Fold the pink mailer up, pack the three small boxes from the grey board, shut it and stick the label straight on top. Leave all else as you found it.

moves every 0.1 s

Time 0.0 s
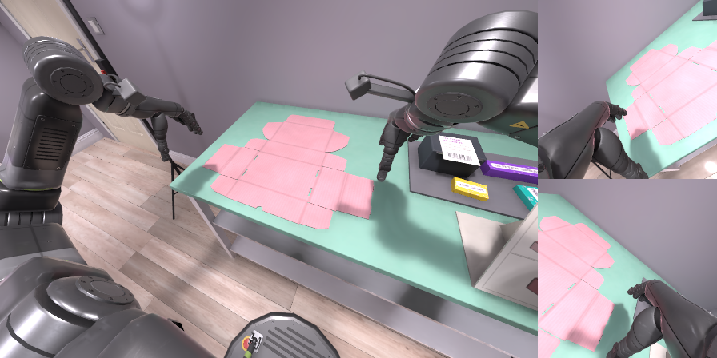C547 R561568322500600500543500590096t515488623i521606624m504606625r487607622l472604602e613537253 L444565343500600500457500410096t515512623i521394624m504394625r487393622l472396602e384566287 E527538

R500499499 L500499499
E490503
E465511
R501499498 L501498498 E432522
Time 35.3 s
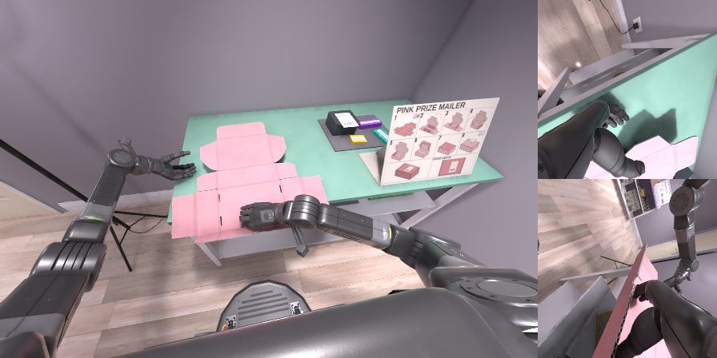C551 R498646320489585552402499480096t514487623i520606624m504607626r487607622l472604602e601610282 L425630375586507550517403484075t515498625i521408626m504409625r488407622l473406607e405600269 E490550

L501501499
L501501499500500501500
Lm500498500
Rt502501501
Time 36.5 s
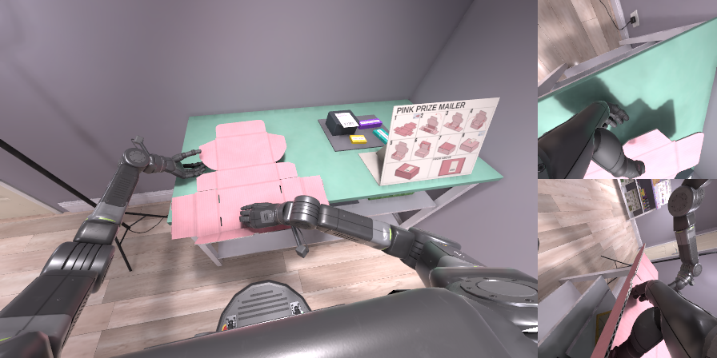C551 R498646319489585552402499480096t516489623i522605625m504607626r487607622l472604602e601610281 L437630377586507550518403482076t515498625i521408626m504406625r488407622l473406607e407602269 E490550

R501492501496500500500t502504501 L537496504506502498500
R500484504492500499500 L534495503507502498500m500501500
R498482517490500498500t500501500 L520496501m500502500
R495484529489500498500t498497500i499502499 L508498500502501499500
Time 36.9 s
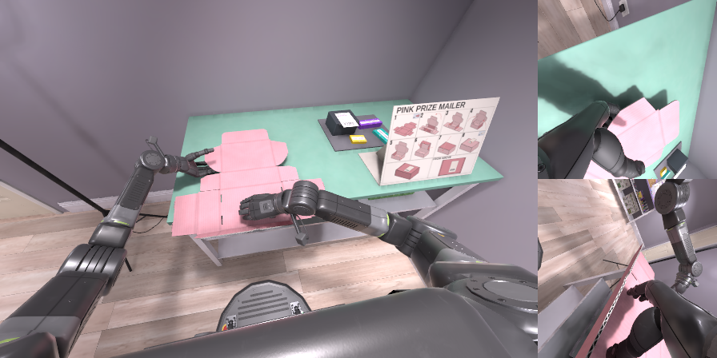C551 R498640324491590542402499480096t517492623i522603625m504607626r487607622l472604602e599607287 L448629378587501549515404475076t515498625i521407626m504407625r488407622l473406607e412606269 E490550

R494491532490500499500t498496500
R494499529492500499500
R496506517t499499500
R499511507499500500500 Li500501500
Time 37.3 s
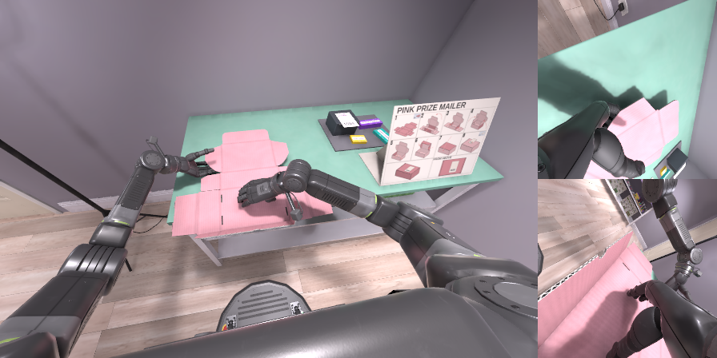C552 R496641333492594533402499480096t515488623i521602625m504607626r487607622l472604602e594604295 L448629378587501548515404475076t515498625i521407626m504407625r488407622l473406607e412606269 E490550

R500514501 L500498498
R500513500
R501512500i501505498 Li500502500
hold
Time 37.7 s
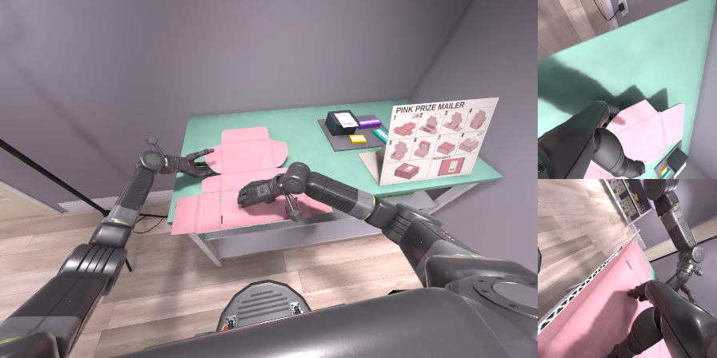C551 R495644334490594533402497480096t514487623i520602625m504607626r487607622l472604602e593605295 L448629378587501548515404475076t515498625i521407625m504407625r488407622l473406607e412606269 E490550

Rt502501501i502506498
Ri502507498
Ri503508498 Li500502500m501502501
Rt503502501 L501497499504502499500
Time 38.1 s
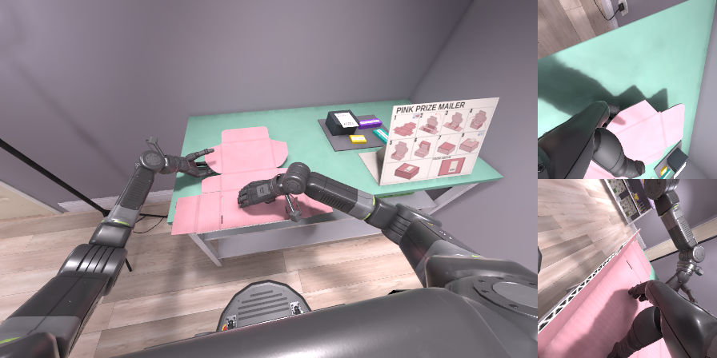C551 R495644334491594534402498480096t514487622i520607624m504607626r487607622l472604602e593605295 L448629378588501548515405474076t515498625i521407625m504407625r488407622l473406607e412606269 E490550

Rt503502501 L504493497512506497500i500503500
Ri503503499 L507488495518509497500m500502500
Rt503503501 L509485493520509497500
Ri503502499 L509483490520509498500
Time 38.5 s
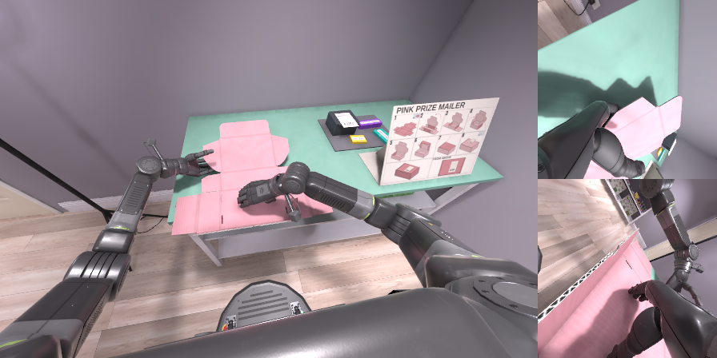C551 R495643334491594534402498480096t514486622i521608623m504607625r487607622l472604602e593605295 L450624376592488538508412454076t515498625i521407625m504408626r488407622l473406607e414609267 E490550

L508482487521509500500
Rt504505502i503501500 L508482485521509501500
Ri503500500m501500500 L509483483521510502500
Rt504506502 L508483481520510504500
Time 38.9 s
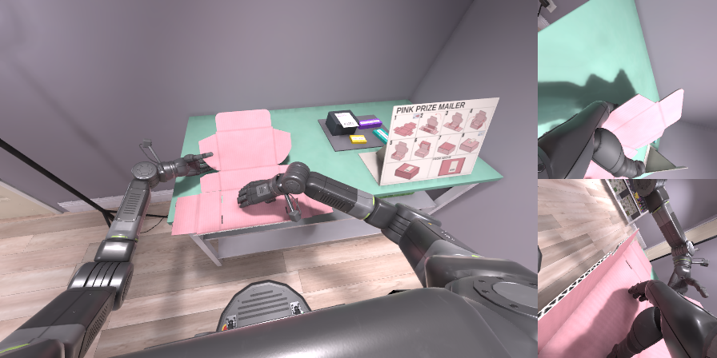C551 R495643334491594534402498480096t515486622i521608623m504607625r487607622l472604602e593605295 L454616368597481518501433426076t515498625i521408625m504408626r488407622l473406607e415613263 E490550

Ri503499501 L507484479518510507500m499501499
Rt504506502 L506489479517510509500
Rt504507502i502497501 L506497479519508510500
L507504481521506510500i500502501
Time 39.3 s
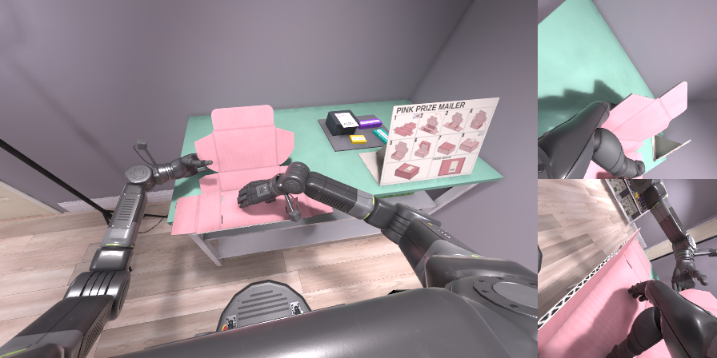C551 R495644334492594534402498480096t515486622i521609623m505607625r487607622l472604602e593605295 L456613359600492503499455411075t515498625i521408625m504408625r488407622l473405607e414615258 E490550

Ri502496502m499500500 L507509481521505511500
Rt504508503i502495502 L507510483521505511500i500503501
L506511484521505511500
Ri502494502 L507513485521505512500m501500501
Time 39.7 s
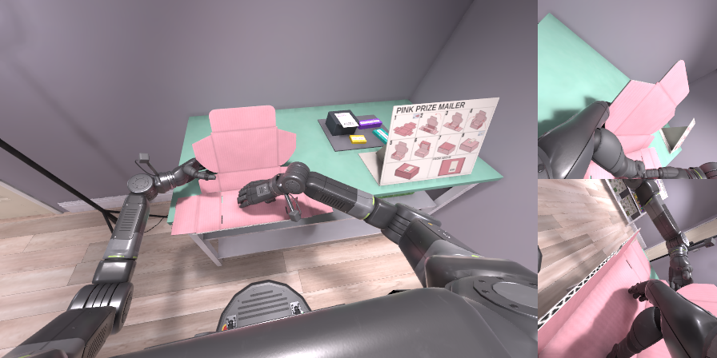C551 R495644334491594534402498480096t515486622i521609623m504607625r487607622l472604602e593605295 L459618351599509496497484401075t515498625i522407626m503408625r488407622l473405607e416619253 E490550

Rt504509503i502494502 L506514487521505513500
Ri502493502 L506515489521504513500i499504500
L507515489520504513500
R502509499499500499500t504509503i502491503 L507516490520503513500
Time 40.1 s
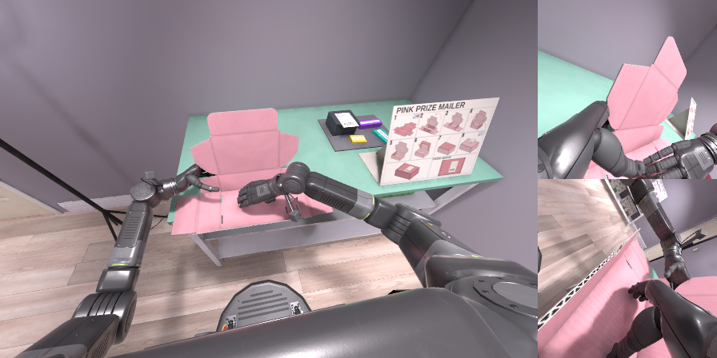C551 R495644334491594534402498480096t515486622i521608623m504607625r487607622l472604602e593605295 L461625347596529496492513401075t515498625i521408625m504408626r488407622l473405607e419622249 E490550

Ri502489503 L507517492521503514500
Rt505510503i502487504 L507517494520503514500
Ri502486504 L507518495519502514500
Ri501484504 L507517496516501511500
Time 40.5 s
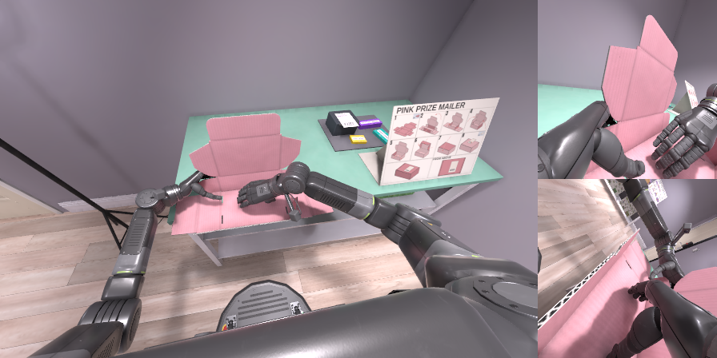C551 R495644334491594533402498480096t515486622i521607623m504607625r487607622l472604602e593605295 L462632345588547505485538409075t515498625i521409625m504408626r488407622l473405607e422624245 E490550

Rt505511503i501484504 L506516496510499507500
Rt505512504 L506514497504494503500
L508512499501487501500i501500500
Rt505513504 L509508502500483499500
